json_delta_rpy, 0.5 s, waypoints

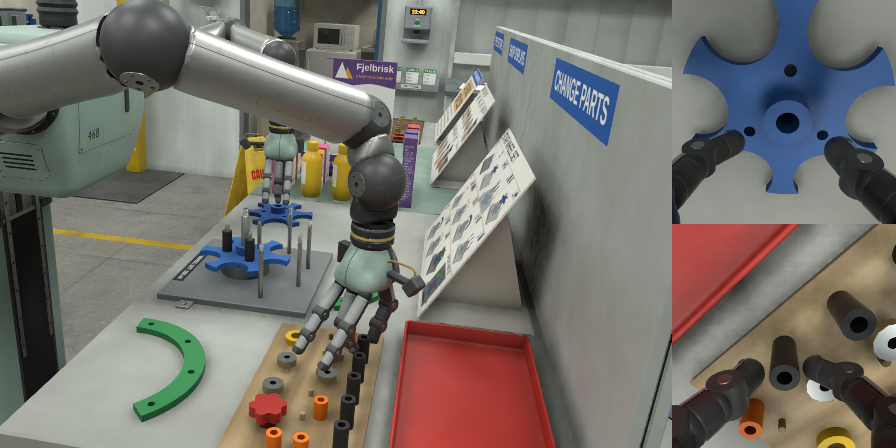R 642 -243 46, 0 0 -100, -60 -80 0, 23, tips 0 -21 145, 23 98 133, 0 19 147, -23 103 129. L 364 358 61, 0 -1 -100, -16 99 -1, 48, tips 0 34 145, 23 -102 129, 0 -32 147, -23 -102 129. Base. Camera 704 -1021 495, -13 93 -34, 98 16 6

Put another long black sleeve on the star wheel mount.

{"right": {"position": {"x": -0.2, "y": -0.6, "z": -2.3}, "rotation": {"roll": -0.3, "pitch": -0.1, "yaw": 0.2}, "grip": 0.00, "thumb": {"thumb_x": 0.0, "thumb_y": 5.2, "thumb_z": -1.5}, "index": {"index_x": 0.0, "index_y": 2.8, "index_z": -2.9}, "middle": {"middle_x": 0.0, "middle_y": -7.2, "middle_z": -1.3}, "ring": {"ring_x": 0.0, "ring_y": -0.5, "ring_z": 0.6}}, "left": {"position": {"x": -0.1, "y": -0.3, "z": 0.1}, "thumb": {"thumb_x": 0.0, "thumb_y": -0.8, "thumb_z": 0.8}, "index": {"index_x": 0.0, "index_y": 0.4, "index_z": 0.4}, "middle": {"middle_x": 0.0, "middle_y": 0.2, "middle_z": 0.0}, "ring": {"ring_x": 0.0, "ring_y": 0.5, "ring_z": 0.5}}, "base": {"forward": -0.2, "left": 0.4, "turn_left": 0.0}}
